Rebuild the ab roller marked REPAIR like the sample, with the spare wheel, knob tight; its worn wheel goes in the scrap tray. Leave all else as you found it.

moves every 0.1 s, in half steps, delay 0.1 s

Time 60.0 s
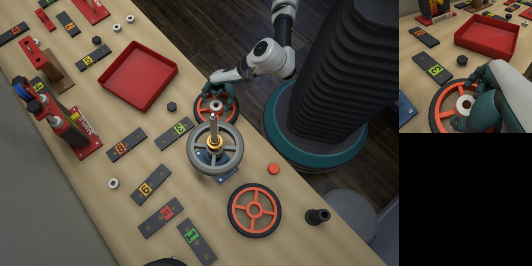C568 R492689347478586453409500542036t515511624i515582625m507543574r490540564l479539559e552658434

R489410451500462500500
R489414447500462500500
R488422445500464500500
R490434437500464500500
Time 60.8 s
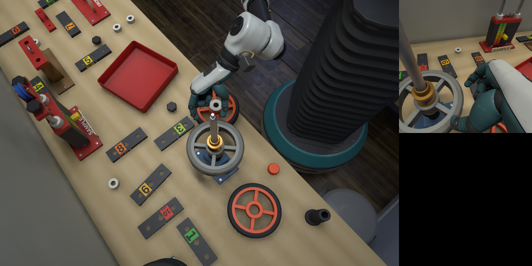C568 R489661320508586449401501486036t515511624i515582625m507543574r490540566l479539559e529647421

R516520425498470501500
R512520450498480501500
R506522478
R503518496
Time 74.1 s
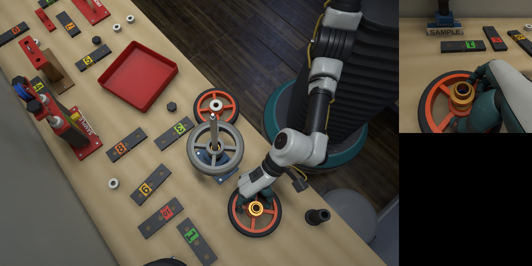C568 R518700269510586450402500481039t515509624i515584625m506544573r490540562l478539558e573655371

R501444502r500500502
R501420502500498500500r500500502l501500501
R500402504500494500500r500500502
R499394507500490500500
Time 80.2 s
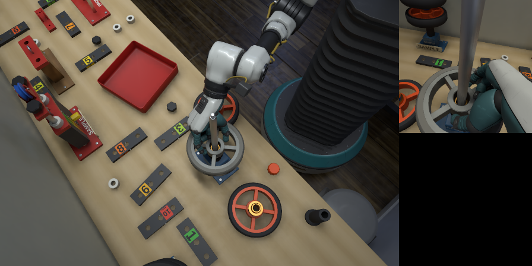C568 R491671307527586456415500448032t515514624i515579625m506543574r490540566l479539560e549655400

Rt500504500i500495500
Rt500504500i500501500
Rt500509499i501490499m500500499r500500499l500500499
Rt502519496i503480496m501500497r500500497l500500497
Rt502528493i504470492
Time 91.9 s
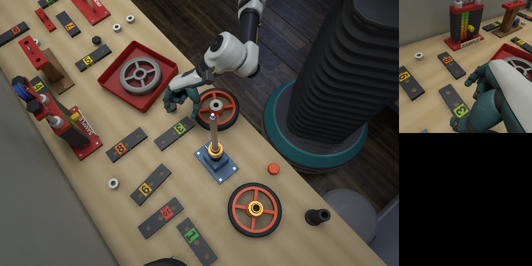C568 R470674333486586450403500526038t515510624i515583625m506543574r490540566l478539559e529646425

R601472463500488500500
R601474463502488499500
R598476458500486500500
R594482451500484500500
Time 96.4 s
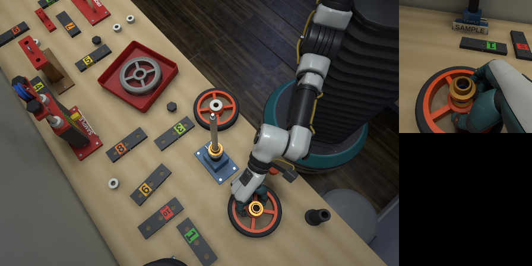C568 R518703269526586455413500450027t515516624i515575625m506544572r490540564l479540558e566655373

R503492501t502530493i504471492m500500497r500500497l501500498
R503478501m500500497l500500498
R503458501m500500497r500500497l500500498
R499430503m500500497l500500498
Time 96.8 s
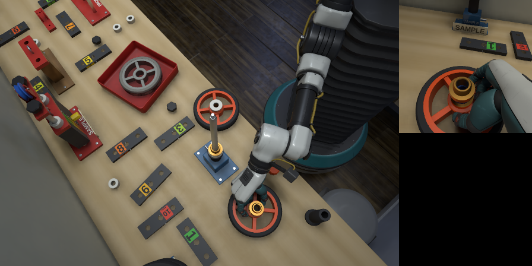C568 R518702269526586456413500450026t513517624i516574626m506544569r490540561l479540555e566655373

R494414510i502471491m500500497r500501497l500501498
R491396512
R492388514t506529492m500500497r500501498l500501498
R491382512
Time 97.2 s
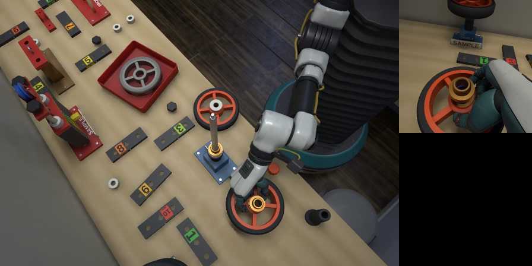C568 R516681271526586455413500450026t513517624i514574625m506544565r490541558l478541553e563655375

R490384515500498500500m500501498r500501498l500501498
R490382515
R490384515
R490384515
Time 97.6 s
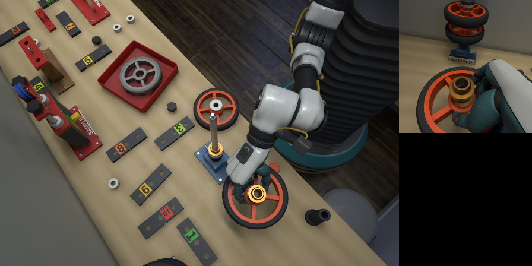C568 R514660273526586456414500450026t514517624i514574625m506544563r490542556l478542551e559653373

R488386516
R487384518
R486384519
R485384522
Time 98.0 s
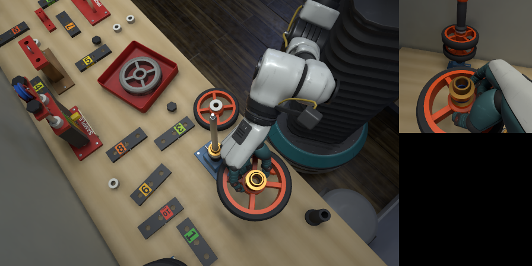C568 R511637277526586456414500450026t514517624i514574625m506545563r490542556l478542551e552646368

R482386526
R478394535
R470404546
R461432562500498500500
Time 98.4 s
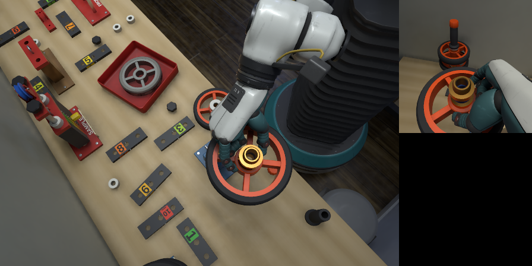C568 R505613284526586456414500450026t515517624i514574625m506545563r490542556l478542551e539633363

R453458576
R449488585
R452504583
R465508565
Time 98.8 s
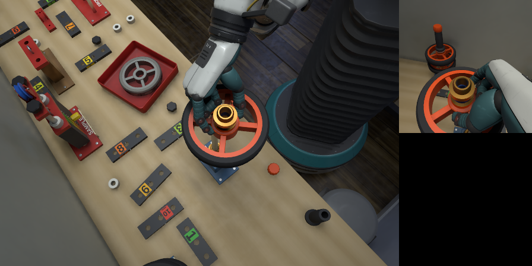C568 R495609299526586456414500449026t515517624i514574625m506545563r490542556l478542551e525631377

R480502543
R493498520t503529493r499501500
hold
hold
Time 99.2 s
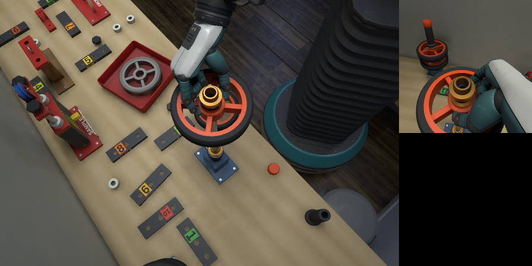C568 R491611306526586456414500449027t515517624i514574625m506545563r490542556l478542551e513626398

R503494501
R502496504
R502510504
R502524504
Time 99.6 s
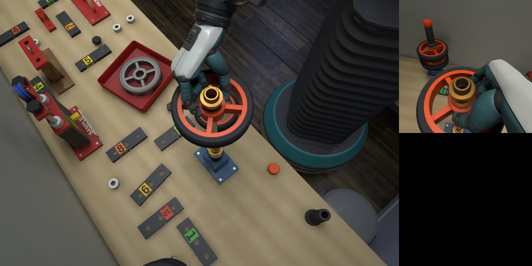C568 R491611306526586456414500449027t514517624i514574625m506545563r490543556l478542551e513625399

R501536502
R503540501
R503542501
R505542502
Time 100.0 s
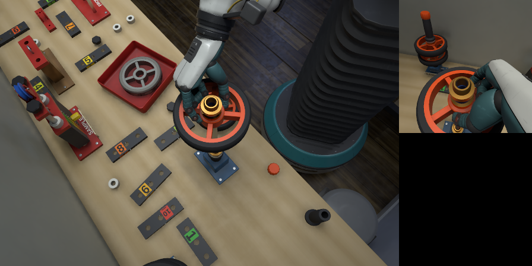C568 R491620306526586456414500449027t514517624i514574625m506545563r490543556l478542551e513627404

R504542503
R503542501
R503544501
R504544503
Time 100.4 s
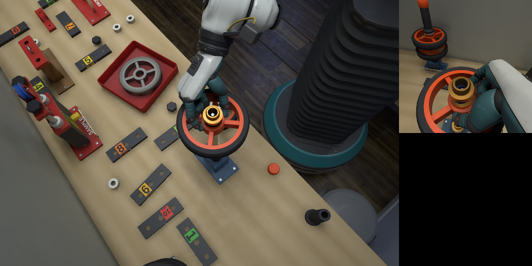C568 R491631306526586456414500449027t514517624i514574625m506545563r490543556l478542551e515631409

R503548501
R503556501
R503572501
R504584503
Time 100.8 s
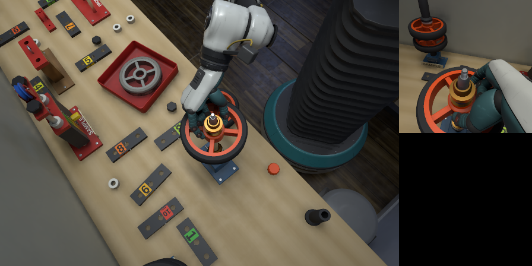C568 R491643306526586456414500449027t514517624i514574625m506545563r490543556l478542551e519636412

R504586503
R503580501
R503560501
R504540503
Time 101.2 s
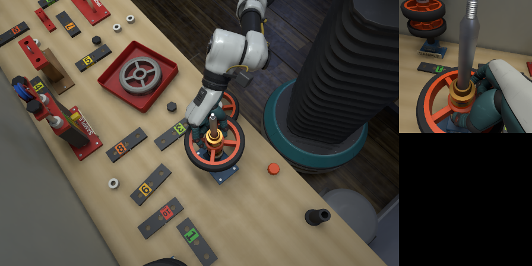C568 R491664306527586456414500449027t514517624i514574625m506545563r490543556l478542551e527646414

R503524501
R503520501t503529492
R503518501
R504516503
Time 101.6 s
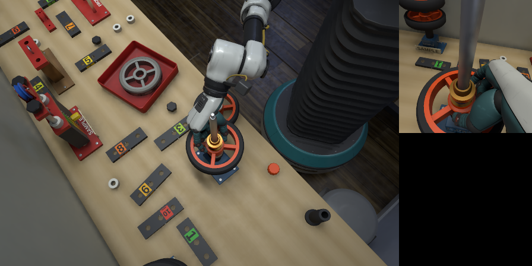C568 R491669306526586456414500449027t514517624i514574625m506545563r490543556l478542551e530648414

hold
R502498504
R501498502
hold
R503494501
hold
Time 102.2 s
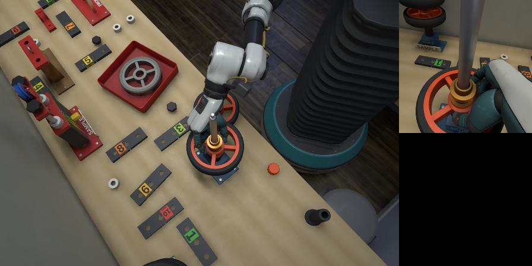C568 R491671306526586456414500449026t514517624i514574625m506545563r490543556l478542551e531648414

hold
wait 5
Rt502528493i505472492
R503496501t501513498i502486498
Rt500499500i499500500
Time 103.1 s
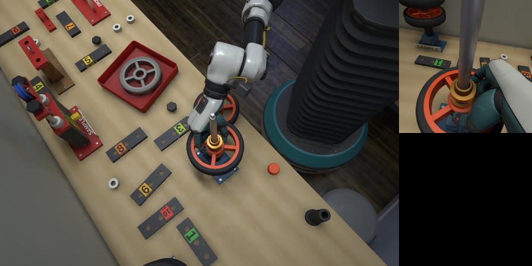C568 R491671306526586456414500449027t514517624i514574625m506545563r490543556l478542551e531648414

Rt501497500i499502500
Rt500496500i499504500
Rt501492500i501508500m500499503r500499502l500499502
Rt501494500m500499507r500499504l500499503
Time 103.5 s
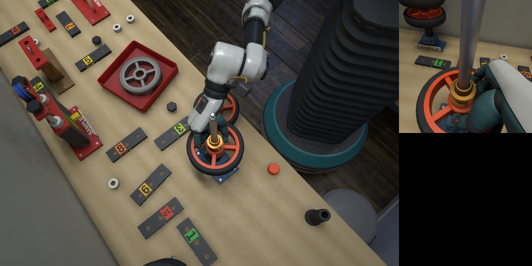C568 R491671306526586456414500449031t514515624i514577626m506545563r490543556l478542551e531648414

Rt501497500i501504500m500499508r501497505l501498506
Rm500500506r500499506l501499504
R503486501t500501500m500500505
R503470501r500501503l500500502
